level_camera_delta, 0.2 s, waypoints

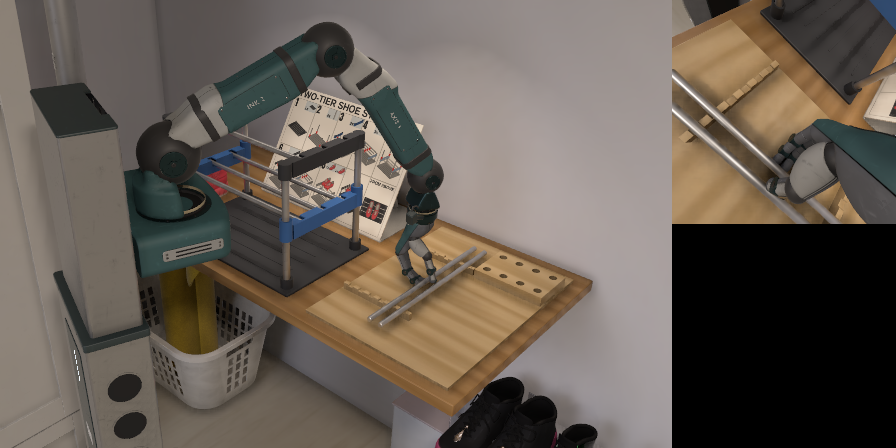R 214 897 1392, 45 80 -40, -60 60 53, 19, tips 15 30 125, 24 64 126, 7 63 125. Base. Camera 929, 1 48 88, 100 -2 0

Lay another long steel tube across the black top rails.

R500501500500500500490t500506500i500494500m500497501 B500500500
